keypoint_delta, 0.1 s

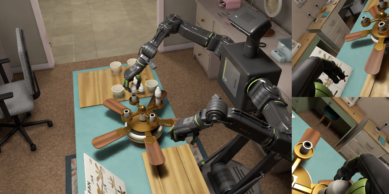R -103 945 1243, 0 100 0, -94 0 -35, 25, tips 15 25 124, 24 65 125, 5 65 125, -10 40 58, -21 41 53. L 118 852 783, 0 100 0, 92 0 -39, 49, tips 15 -15 124, 24 -78 125, 6 -79 126, -9 -40 66, -22 -39 60. Base. Camera 1220, -2 63 78, 100 4 0

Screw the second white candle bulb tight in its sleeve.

R499500500488501482512501519t503521494i499489497m500490496r500501499l500501499 L500501499504499499496499503t500501500i500500500m500499500r500500500l500500499 B500500500
